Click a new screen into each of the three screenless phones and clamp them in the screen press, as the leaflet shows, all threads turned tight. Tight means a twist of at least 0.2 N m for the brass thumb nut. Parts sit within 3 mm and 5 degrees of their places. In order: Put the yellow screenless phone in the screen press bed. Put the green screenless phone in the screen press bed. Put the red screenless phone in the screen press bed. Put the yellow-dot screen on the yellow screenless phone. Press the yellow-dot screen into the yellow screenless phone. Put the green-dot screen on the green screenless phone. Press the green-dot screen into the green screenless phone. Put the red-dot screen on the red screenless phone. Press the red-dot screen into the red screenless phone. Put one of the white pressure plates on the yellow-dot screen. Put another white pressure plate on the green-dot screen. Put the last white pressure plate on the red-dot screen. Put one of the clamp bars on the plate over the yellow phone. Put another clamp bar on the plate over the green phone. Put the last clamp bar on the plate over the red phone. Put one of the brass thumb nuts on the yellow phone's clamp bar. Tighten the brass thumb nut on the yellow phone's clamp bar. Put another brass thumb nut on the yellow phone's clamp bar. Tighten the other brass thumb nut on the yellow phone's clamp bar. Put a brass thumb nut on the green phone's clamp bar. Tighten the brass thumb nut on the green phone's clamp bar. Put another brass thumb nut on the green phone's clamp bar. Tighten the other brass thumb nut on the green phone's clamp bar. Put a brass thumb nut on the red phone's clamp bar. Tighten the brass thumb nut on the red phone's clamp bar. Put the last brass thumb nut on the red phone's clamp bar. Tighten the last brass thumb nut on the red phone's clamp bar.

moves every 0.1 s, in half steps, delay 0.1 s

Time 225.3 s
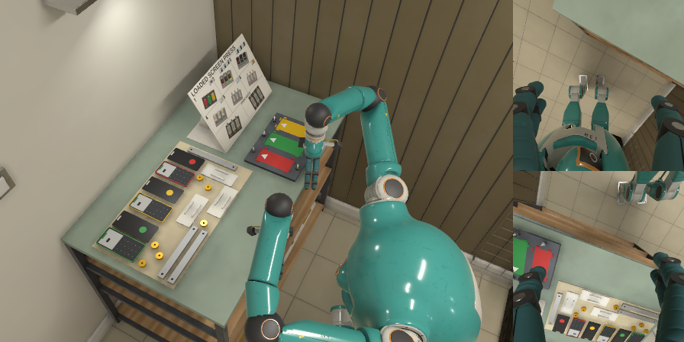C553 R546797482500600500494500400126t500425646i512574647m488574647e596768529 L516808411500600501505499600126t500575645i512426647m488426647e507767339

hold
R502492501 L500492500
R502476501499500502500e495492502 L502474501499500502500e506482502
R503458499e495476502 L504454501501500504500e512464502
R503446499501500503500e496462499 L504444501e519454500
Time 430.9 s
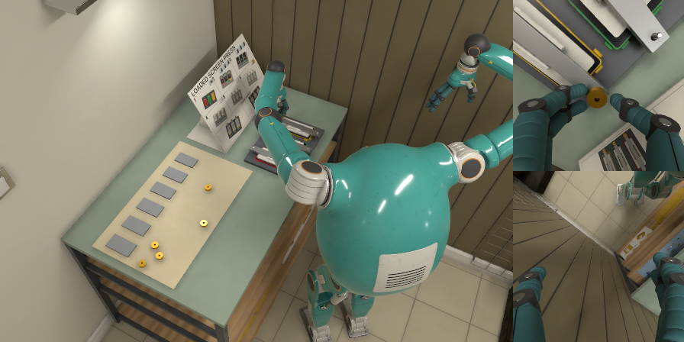C553 R668779538500600500403500477126t500425646i512574647m488574647e726746499 L519853598500600500409500458028t500523645i512478647m488478647e511789523

L501500498501406498500
L503500499500428500500
L500500500500460500500
hold
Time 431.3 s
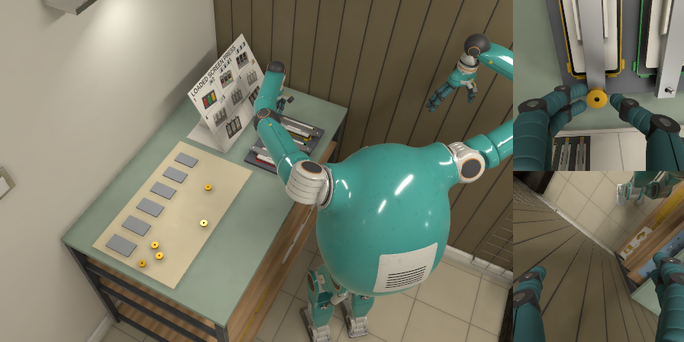C553 R667779538500600500403500477126t500425646i512574647m488574647e726746499 L519853597500600500452500413028t500523645i512478647m488478647e511789523

L500500500500498500500
hold
hold
L500500500500506500500t500496500i500505500m500505500
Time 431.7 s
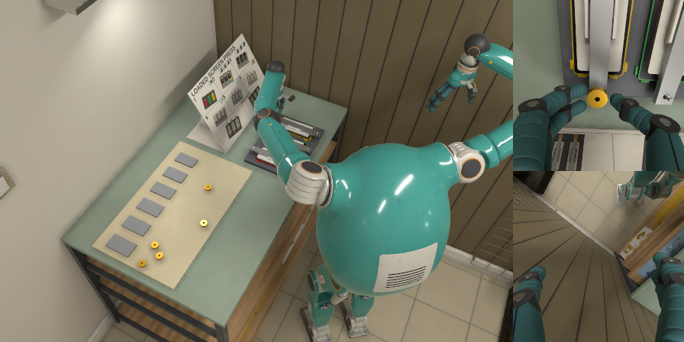C553 R667779538500600500403500477126t500425646i512574647m488574647e726746499 L519853598500600501454500411028t500523645i512478647m488478647e511789523

L500500500500516500500
L498500499500542500500t500496500i500505500m500505500
L498502499500568500500t500496500i500505500m500505500
L497502501500592500500t500496500i500505500m500502500
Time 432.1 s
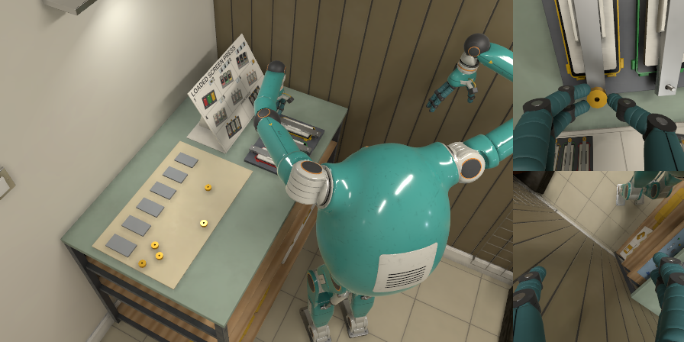C553 R667779538500600500403500477126t500425646i512574647m488574647e726746499 L519853597500600501429500429019t500518645i512483647m488483647e511789523

L499500502500606500500t500499500i500501500
L499500502500612500500t500492497i500507497m500507497
L499502502502614501500t500483492i500514494m500514494
L501502503502616501500t500478489i500518492m500518492
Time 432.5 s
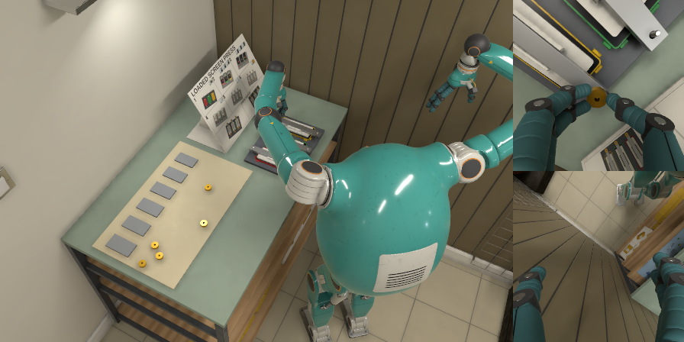C553 R668779538500600500403500477126t500425646i512574647m488574647e726746500 L519853598500600501400500504015t500517645i512485646m488484646e511788523

L501500503500614500500m500517493
L501500503499614502500t500479490
L502500501502614501500
L502498501500616500500
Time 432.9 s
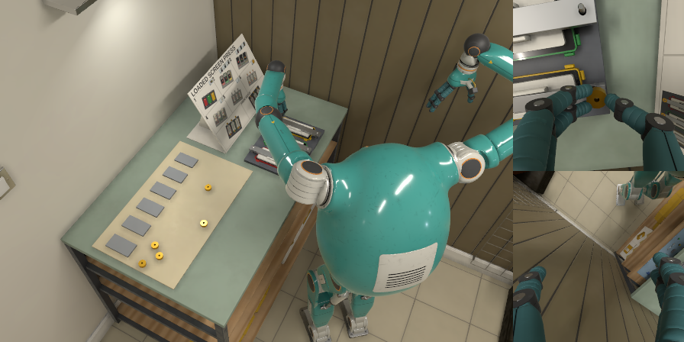C553 R668779538500600500403500477126t500425646i512574647m488574647e726746500 L519853598500600501437499578014t500516644i512485646m488485646e512787524

L502500501500616500500
L504500501500614500500
L504498501502614501500
L503500499502614501500
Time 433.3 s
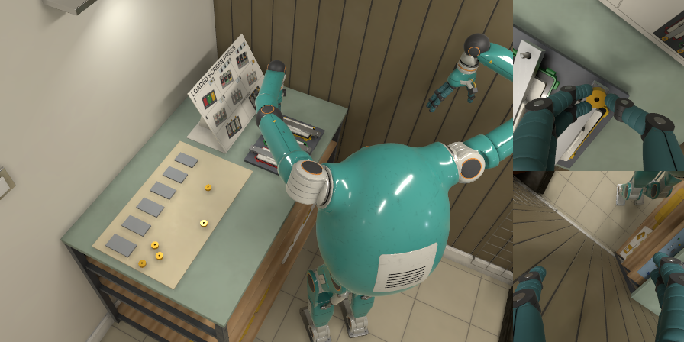C553 R667779538500600500403500477126t500425646i512574647m488574647e726746500 L520853598500600501518499598014t500516644i512485646m488485646e513787524

L503500499500616500500
L503500499500614500500
L503500499500614500500
L503500499500616500500
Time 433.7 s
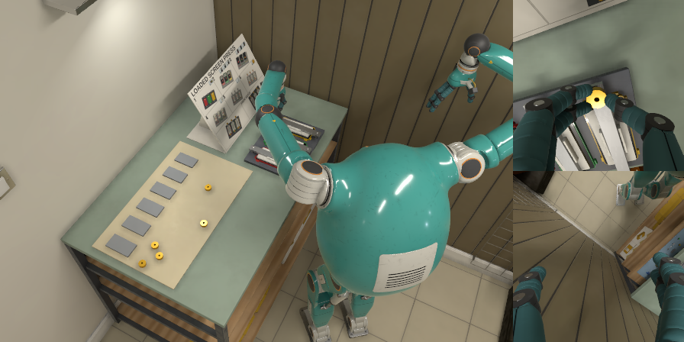C553 R667779538500600500403500477126t500425646i512574647m488574647e726746500 L520853598500600500586500551014t500516644i512485646m488485646e512786524

L503500497500616500500
L501500496500614500500e491506497
L501500498501614498500
L501500498501616498500
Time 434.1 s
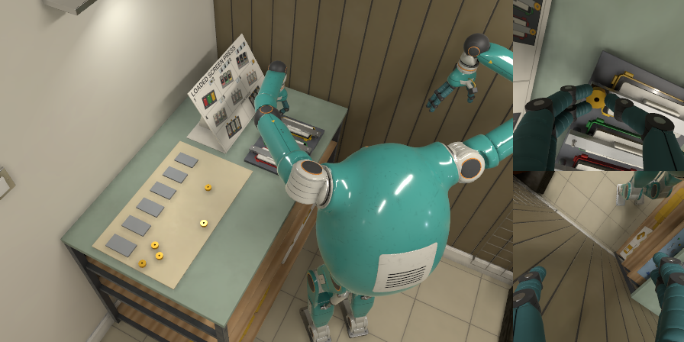C553 R667779538500600500403500477126t500425646i512574647m488574647e726747500 L520854598500600500595500468014t500516644i512485646m488485646e511787524

L501500498500616500500
L501500498500614500500
L501500498500610500500
L499500497500596500500
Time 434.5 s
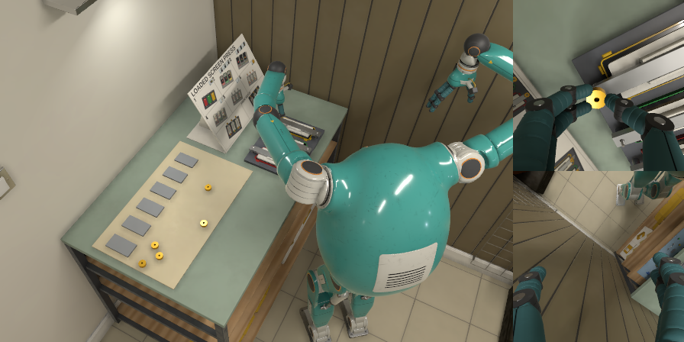C553 R667779538500600500403500477126t500425646i512574647m488574647e726747500 L520854597500600501538501408014t500516644i512485646m488485646e510786524

L501500498500576500500
L501500498500544500500
hold
L501500498500502500500
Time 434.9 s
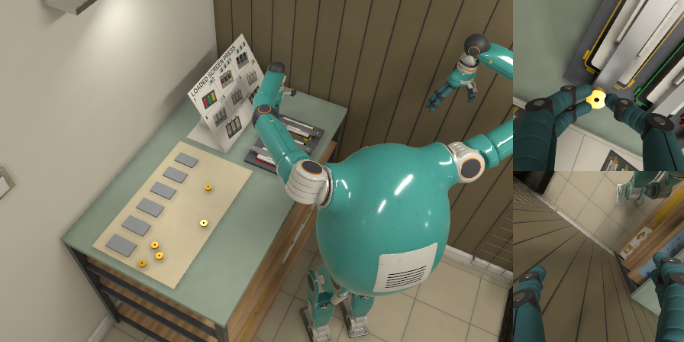C553 R667779538500600500403500477126t500425646i512574647m488574647e726747500 L520854597500600501503501400014t500516644i512485646m488485646e509786523

hold
hold
Lt500484493i500513495m500513495
L501500498498496499500t500494498i500505499m500504499
L503500499498488499500t500501500i500499500m500499500
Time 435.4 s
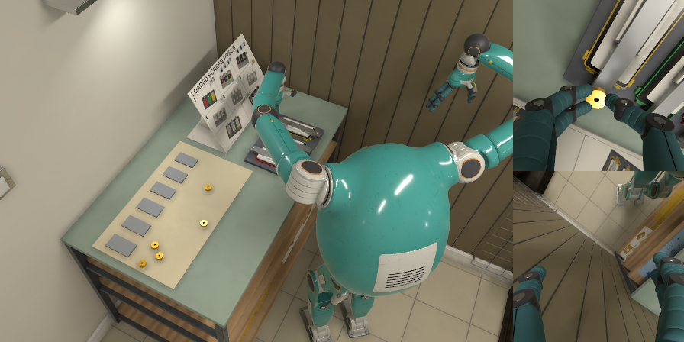C553 R667779538500600500403500477126t500425646i512574647m488574647e726747500 L520853597500600501503501400015t500516645i512484646m488484646e510786523

L502500501500460500500t500502500i500498500m500498500
L502500501500432500500t500503500i500497500m500498500
L502500501500410500500t500503500i500497500m500498500
L500500500500398500500i500497500
